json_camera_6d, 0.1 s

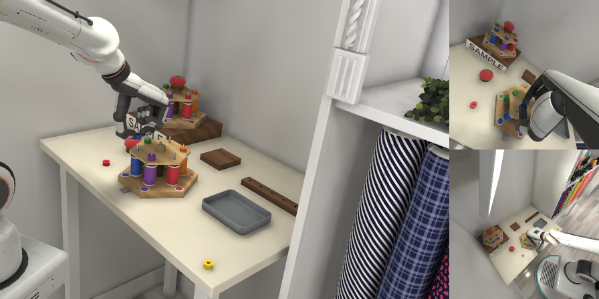R -220 -30 1133, -11 91 41, 72 -21 66, 5, tips 25 47 154, 26 81 157, 9 64 89, -14 61 79, -31 59 72. Camera 587, 12 -91 -41
{"arm": {"position": [-0.220, -0.030, 1.133], "rotation": [-0.684, -0.366, 0.631, 0.722, -0.211, 0.659], "gripper": 0.005, "thumb": [0.025, 0.047, 0.154], "index": [0.026, 0.081, 0.157], "middle": [0.009, 0.064, 0.089], "ring": [-0.014, 0.061, 0.079], "little": [-0.031, 0.059, 0.072]}}

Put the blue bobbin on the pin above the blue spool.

{"arm": {"position": [-0.219, -0.018, 1.140], "rotation": [-0.684, -0.366, 0.632, 0.722, -0.210, 0.659], "gripper": 0.000, "thumb": [0.026, 0.055, 0.151], "index": [0.027, 0.073, 0.153], "middle": [0.009, 0.063, 0.090], "ring": [-0.015, 0.061, 0.079], "little": [-0.030, 0.059, 0.072]}}
